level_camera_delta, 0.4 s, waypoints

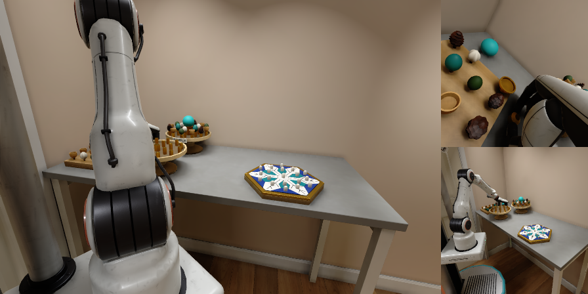R -349 357 917, 9 100 2, 13 -4 99, 10, tips 24 42 154, 25 86 156, 9 62 96, -14 57 86, -30 57 77. Base. Camera 361, 1 32 95, 100 -3 0

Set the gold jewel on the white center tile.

R503451504500499500490t501504499i500497499m500501496r499503496l500501497 B500500500
